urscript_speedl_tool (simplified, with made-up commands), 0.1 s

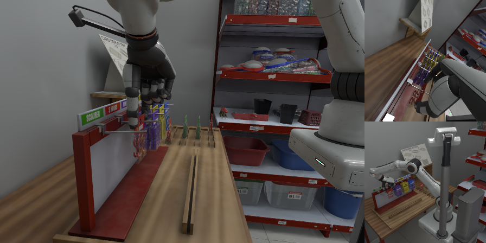R -106 118 513, -6 100 1, 12 0 99, 43, tips 22 23 177, 21 109 178, 9 64 89, -14 61 80, -31 59 72. Base. Camera 356, 1 24 97, 100 -4 0

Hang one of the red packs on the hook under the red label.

speedl(in_tool([0.070, -0.007, 0.021, 0.00, 0.00, 0.00]), a=5)
rq_move(204)
set_thumb([0.000, 0.000, 0.000])
set_index([0.000, 0.000, 0.000])
set_middle([0.000, 0.000, 0.000])
set_ring([0.000, 0.000, 0.000])
set_little([0.000, 0.000, 0.000])
set_base([0.000, 0.000, 0.00])
